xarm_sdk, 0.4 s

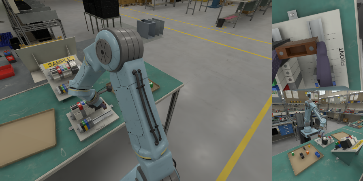R 498 -41 112, 0 -44 -90, -100 0 -1, 57. Base. Camera 5 131 653, 58 -48 -66, -63 -77 0
arm.set_servo_cartesian([498.2, -41.0, 111.8, -179.6, -26.0, -90.3])
arm.set_gripper_position(676)
base.move(0.0, 0.0, 0.0)

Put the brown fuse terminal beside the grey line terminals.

arm.set_servo_cartesian([479.1, 22.1, 75.9, -179.8, -25.9, -90.1])
arm.set_gripper_position(578)
base.move(0.0, 0.2, 0.0)
